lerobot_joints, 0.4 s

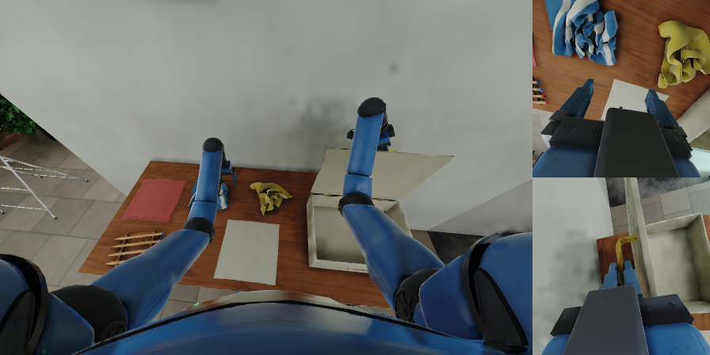R joints 16 43 85 -39 -113 63, 599 -497 438, -3 -59 -80, -99 14 -6, 14. L joints -4 31 77 0 -108 4, 612 179 246, 0 0 -100, 0 -100 0, 94. Torso joints 830. Base. Camera 103 -3 947, 60 -2 -80, -4 -100 0
{"right_j1.pos": 15.8, "right_j2.pos": 42.8, "right_j3.pos": 84.7, "right_j4.pos": -39.0, "right_j5.pos": -112.8, "right_j6.pos": 62.8, "right_grip.pos": 14, "left_j1.pos": -3.9, "left_j2.pos": 31.4, "left_j3.pos": 77.0, "left_j4.pos": 0.0, "left_j5.pos": -108.4, "left_j6.pos": 3.9, "left_grip.pos": 100, "t1.pos": 830.1, "forward.pos": 0.0, "left.pos": 0.0, "turn_left.pos": 0.0}

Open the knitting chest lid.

{"right_j1.pos": 15.7, "right_j2.pos": 44.4, "right_j3.pos": 81.3, "right_j4.pos": -38.9, "right_j5.pos": -112.5, "right_j6.pos": 62.8, "right_grip.pos": 14, "left_j1.pos": -3.9, "left_j2.pos": 31.5, "left_j3.pos": 76.9, "left_j4.pos": 0.0, "left_j5.pos": -108.4, "left_j6.pos": 3.9, "left_grip.pos": 100, "t1.pos": 830.1, "forward.pos": 0.0, "left.pos": 0.0, "turn_left.pos": 0.0}
